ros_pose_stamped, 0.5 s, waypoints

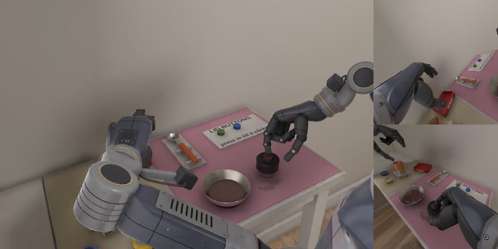R 401 -70 895, -7 57 -82, 99 13 0, 18, tips 15 24 124, 15 70 125, 7 44 74, -10 40 66, -22 39 60. L 541 191 985, 49 -41 -77, -53 56 -64, 72, tips 15 -3 124, 23 -90 125, 6 -91 125, -10 -40 66, -22 -39 59. Base. Camera 87 460 1358, 65 -54 -53, -67 -73 -7
right_pose: {position: {x: 0.4007, y: -0.0703, z: 0.8948}, orientation: {x: -0.628, y: -0.718, z: -0.199, w: 0.224}}
right_gripper: {position: 0.0184}
right_thumb: {thumb_x: 0.0150, thumb_y: 0.0236, thumb_z: 0.1242}
right_index: {index_x: 0.0151, index_y: 0.0703, index_z: 0.1248}
right_middle: {middle_x: 0.0065, middle_y: 0.0438, middle_z: 0.0739}
right_ring: {ring_x: -0.0101, ring_y: 0.0403, ring_z: 0.0662}
right_little: {little_x: -0.0215, little_y: 0.0390, little_z: 0.0596}
left_pose: {position: {x: 0.5406, y: 0.1913, z: 0.9850}, orientation: {x: -0.358, y: 0.869, z: -0.303, w: 0.158}}
left_gripper: {position: 0.0721}
left_thumb: {thumb_x: 0.0150, thumb_y: -0.0033, thumb_z: 0.1245}
left_index: {index_x: 0.0235, index_y: -0.0903, index_z: 0.1254}
left_middle: {middle_x: 0.0064, middle_y: -0.0905, middle_z: 0.1251}
left_ring: {ring_x: -0.0098, ring_y: -0.0405, ring_z: 0.0659}
left_little: {little_x: -0.0216, little_y: -0.0394, little_z: 0.0590}
base: {forward: 0.0000, left: 0.0000, turn_left: 0.000}

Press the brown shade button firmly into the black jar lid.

right_pose: {position: {x: 0.4005, y: -0.0707, z: 0.8813}, orientation: {x: -0.628, y: -0.718, z: -0.199, w: 0.224}}
right_gripper: {position: 0.0176}
right_thumb: {thumb_x: 0.0152, thumb_y: 0.0235, thumb_z: 0.1242}
right_index: {index_x: 0.0153, index_y: 0.0688, index_z: 0.1256}
right_middle: {middle_x: 0.0065, middle_y: 0.0439, middle_z: 0.0741}
right_ring: {ring_x: -0.0102, ring_y: 0.0403, ring_z: 0.0657}
right_little: {little_x: -0.0213, little_y: 0.0387, little_z: 0.0596}
left_pose: {position: {x: 0.5406, y: 0.1915, z: 0.9850}, orientation: {x: -0.358, y: 0.869, z: -0.303, w: 0.158}}
left_gripper: {position: 0.0723}
left_thumb: {thumb_x: 0.0146, thumb_y: -0.0033, thumb_z: 0.1240}
left_index: {index_x: 0.0234, index_y: -0.0901, index_z: 0.1255}
left_middle: {middle_x: 0.0058, middle_y: -0.0898, middle_z: 0.1251}
left_little: {little_x: -0.0216, little_y: -0.0395, little_z: 0.0586}
